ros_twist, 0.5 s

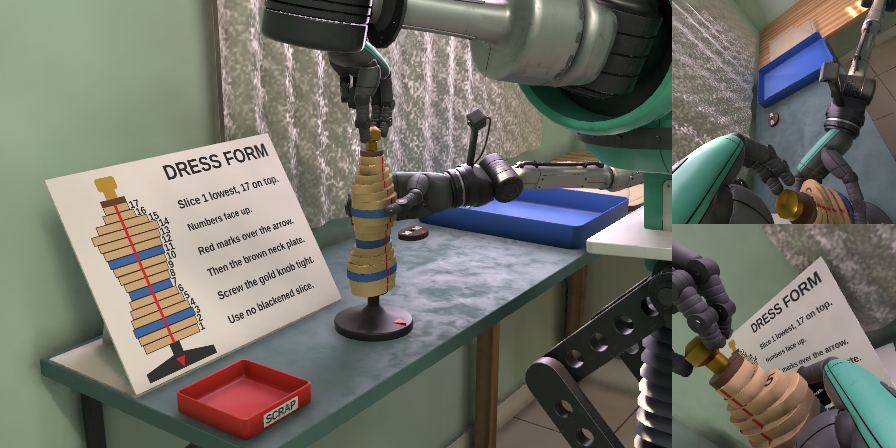R 404 104 189, -2 99 -17, 100 2 -1, 51, tips 15 13 124, 21 78 125, 4 79 125, -12 78 122, -27 78 110. L 407 97 300, 0 1 -100, -27 96 1, 34, tips 15 -22 124, 23 -72 126, 6 -71 125, -10 -40 65, -21 -39 57. Camera -295 1054 496, 60 -75 -27, -78 -62 -2

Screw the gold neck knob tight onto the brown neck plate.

right_twist: {linear: {x: 0.000, y: 0.000, z: 0.000}, angular: {x: 0.00, y: 0.00, z: 0.00}}
right_gripper: {position: 0.036}
right_thumb: {thumb_x: 0.000, thumb_y: 0.000, thumb_z: 0.000}
right_index: {index_x: 0.000, index_y: 0.000, index_z: 0.000}
right_middle: {middle_x: 0.000, middle_y: 0.000, middle_z: 0.000}
right_ring: {ring_x: 0.000, ring_y: 0.000, ring_z: 0.000}
right_little: {little_x: 0.000, little_y: 0.000, little_z: 0.000}
left_twist: {linear: {x: 0.000, y: -0.003, z: -0.001}, angular: {x: -0.01, y: 0.01, z: 1.75}}
left_gripper: {position: 0.035}
left_thumb: {thumb_x: 0.000, thumb_y: 0.000, thumb_z: 0.000}
left_index: {index_x: 0.000, index_y: 0.000, index_z: 0.000}
left_middle: {middle_x: 0.000, middle_y: 0.000, middle_z: 0.000}
left_ring: {ring_x: 0.000, ring_y: 0.000, ring_z: 0.003}
left_little: {little_x: -0.001, little_y: 0.000, little_z: 0.003}
